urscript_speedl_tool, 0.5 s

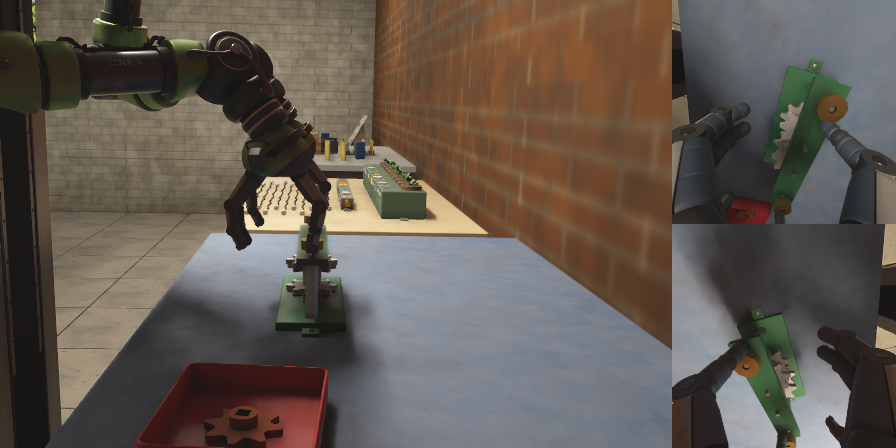R -77 191 902, 0 100 0, -99 0 15, 77, tips 0 -50 145, 12 44 147, -12 44 147. L -75 191 1082, 0 100 0, 98 0 20, 77, tips 0 49 145, 12 -45 146, -12 -45 146. Base. Camera 320, 0 18 98, 100 -2 0

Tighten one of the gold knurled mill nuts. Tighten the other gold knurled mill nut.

speedl(in_tool([-0.074, -0.034, -0.001, 0.00, 0.00, 0.01]), a=5) # right
rq_move(112) # right
set_thumb([0.000, 0.004, 0.000]) # right
set_index([0.000, 0.000, 0.000]) # right
set_middle([0.000, 0.000, 0.000]) # right
speedl(in_tool([0.076, 0.034, -0.001, -0.01, 0.00, 0.01]), a=5) # left
rq_move(110) # left
set_thumb([0.000, -0.004, 0.001]) # left
set_index([0.000, 0.000, 0.000]) # left
set_middle([0.000, 0.000, 0.000]) # left
set_base([0.000, 0.000, 0.000])
